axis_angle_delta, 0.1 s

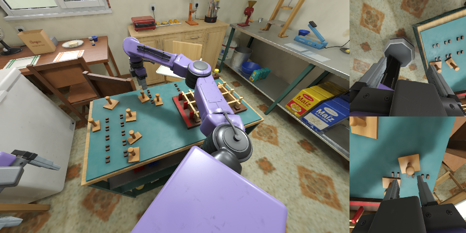R 608 -405 125, -1 0 -100, 96 -29 -1, 42. L 371 111 250, 0 0 -100, 48 -88 0, 94. Base. Head -52 52. Camera 97 -60 561, 38 -49 -78, -79 -61 0

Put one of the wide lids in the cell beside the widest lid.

right position: 1.1 0.8 -0.1; rotation: 0.15 -0.79 0.59 0.8
left position: -0.1 0.0 0.0
base: 0.0 0.0 0.0
